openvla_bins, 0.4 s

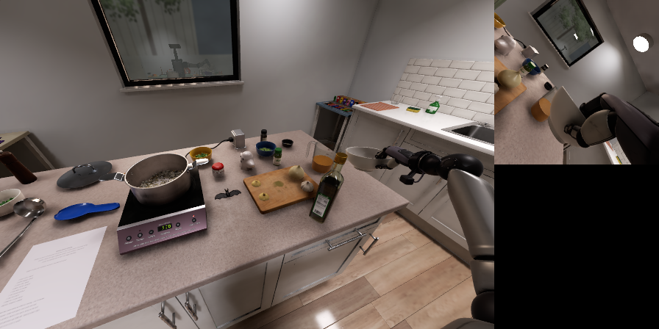R 465 -1 590, -4 43 90, -18 -89 41, 0, tips 13 31 103, 17 43 104, 4 41 103, -10 41 101. Base. Head -19 35. Camera 1465, 0 -81 -58

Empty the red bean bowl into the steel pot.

87 73 109 128 119 128 0 128 128 128 128 128 128 128 128 128 128 129 128 128 128 128 128 128
